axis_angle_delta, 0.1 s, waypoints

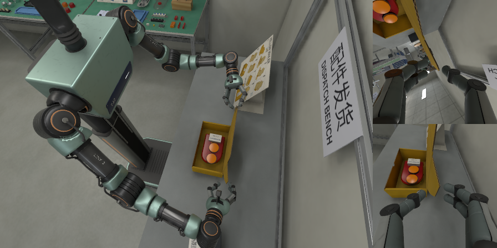R 598 -226 222, 14 81 -58, 98 -4 18, 33, tips 0 -25 145, 12 24 147, -12 24 147. L 587 147 305, 26 -93 -26, 88 11 46, 25, tips 0 22 146, 12 -20 147, -12 -21 147. Base. Camera 551 -391 1076, -19 44 -88, 96 25 -9

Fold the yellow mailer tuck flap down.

right position: 0.1 0.0 0.0; rotation: -0.42 -0.29 -0.86 0.2; thumb: 0.0 0.0 0.0; index: 0.0 0.0 0.0; middle: 0.0 0.0 0.0
left position: 0.5 -1.9 -0.8; rotation: 0.76 -0.48 -0.43 0.9; gripper: 2.6; thumb: 0.0 0.1 0.0; index: 0.0 0.0 -0.1; middle: 0.0 0.1 -0.1
base: 0.0 0.0 0.0
